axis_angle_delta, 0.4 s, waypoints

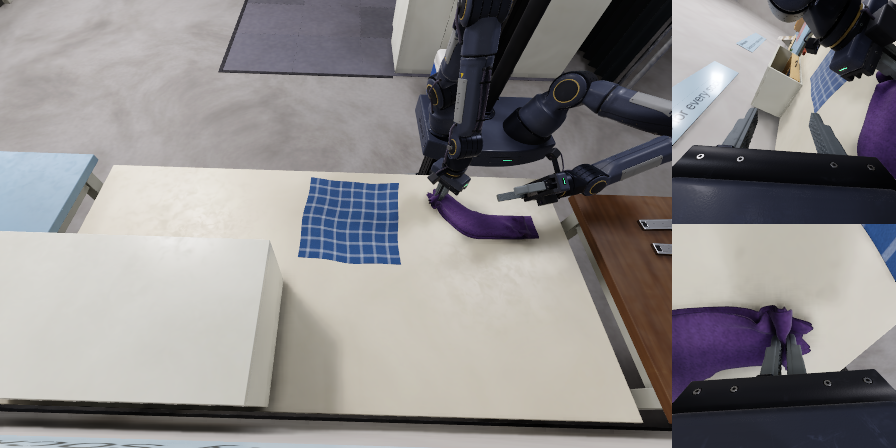R 350 -214 16, 0 1 -100, -75 -66 -1, 6. L 463 -95 179, 22 -98 -4, -39 -5 -92, 65. Base. Camera 960 -562 824, -52 1 -85, -2 100 2

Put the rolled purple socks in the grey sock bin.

right position: 0.0 0.0 -0.3; rotation: -0.42 0.81 0.40 0.2; gripper: 0.5
left position: 1.1 4.2 1.2; rotation: -0.31 0.93 0.19 44.5
base: 0.0 0.0 0.0
